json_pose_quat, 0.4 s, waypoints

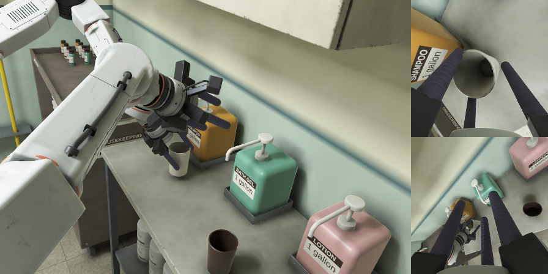R 614 -186 392, 83 23 -51, 27 -96 1, 54. L 656 117 86, 56 -1 -83, -44 -85 -28, 82. Camera 323 -748 716, 38 77 -51, 92 -38 10
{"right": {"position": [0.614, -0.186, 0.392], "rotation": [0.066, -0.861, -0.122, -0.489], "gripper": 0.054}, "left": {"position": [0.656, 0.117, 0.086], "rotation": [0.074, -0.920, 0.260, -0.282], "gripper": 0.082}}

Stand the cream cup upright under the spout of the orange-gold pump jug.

{"right": {"position": [0.655, -0.094, 0.370], "rotation": [0.092, -0.881, -0.137, -0.444], "gripper": 0.038}, "left": {"position": [0.653, 0.186, 0.074], "rotation": [0.056, -0.904, 0.312, -0.285], "gripper": 0.072}}
